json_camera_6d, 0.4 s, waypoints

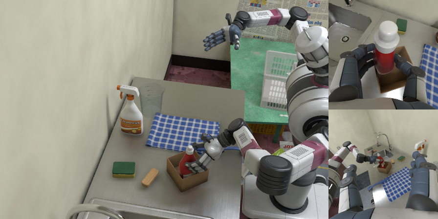R 255 -286 1735, -50 62 -61, -84 -16 52, 126, tips 0 -75 145, 23 74 147, 0 74 147, -23 74 147. L 103 204 1540, -80 54 28, -18 -65 74, 43, tips 0 31 145, 23 -26 146, 0 -30 147, -23 -27 147. Camera 1317, 2 -75 -66
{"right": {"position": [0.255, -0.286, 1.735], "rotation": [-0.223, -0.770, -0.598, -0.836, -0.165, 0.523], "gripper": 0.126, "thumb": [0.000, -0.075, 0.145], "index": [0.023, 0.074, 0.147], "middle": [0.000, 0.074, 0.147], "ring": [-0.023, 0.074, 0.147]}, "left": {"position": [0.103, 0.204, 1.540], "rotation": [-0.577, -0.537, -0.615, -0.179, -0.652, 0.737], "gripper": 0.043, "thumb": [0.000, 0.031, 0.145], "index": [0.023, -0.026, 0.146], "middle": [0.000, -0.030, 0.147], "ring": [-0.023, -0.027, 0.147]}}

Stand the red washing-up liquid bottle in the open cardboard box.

{"right": {"position": [0.256, -0.286, 1.735], "rotation": [-0.223, -0.770, -0.598, -0.836, -0.165, 0.523], "gripper": 0.126, "thumb": [0.000, -0.075, 0.145], "index": [0.023, 0.074, 0.147], "middle": [0.000, 0.074, 0.147], "ring": [-0.023, 0.074, 0.147]}, "left": {"position": [0.102, 0.204, 1.540], "rotation": [-0.579, -0.536, -0.614, -0.179, -0.651, 0.737], "gripper": 0.050, "thumb": [0.000, 0.035, 0.145], "index": [0.023, -0.030, 0.147], "middle": [0.000, -0.034, 0.147], "ring": [-0.023, -0.032, 0.147]}}
